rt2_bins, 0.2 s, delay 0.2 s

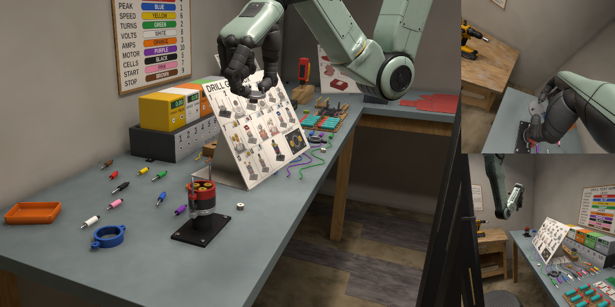R 392 317 305, 0 0 -100, 46 89 0, 20, tips 22 28 130, 23 81 131, 8 54 76, -14 52 68. Base. Camera 266 1000 443, 22 -92 -34, -97 -24 1

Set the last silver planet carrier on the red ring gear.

0 128 128 128 128 128 128 243 128 128 128 128 128 128 128 128 128 128 128 128 141 128 134
